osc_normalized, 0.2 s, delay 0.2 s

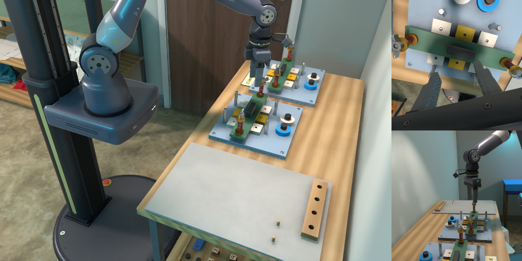R 482 257 958, 0 0 -100, 50 -86 0, 54. Base. Camera 697 -754 1531, -31 72 -62, 92 40 1

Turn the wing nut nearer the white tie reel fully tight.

[-0.001, 0.110, -0.006, 0.005, -0.006, 0.564, 0.03, 0.000, 0.000, 0.000]
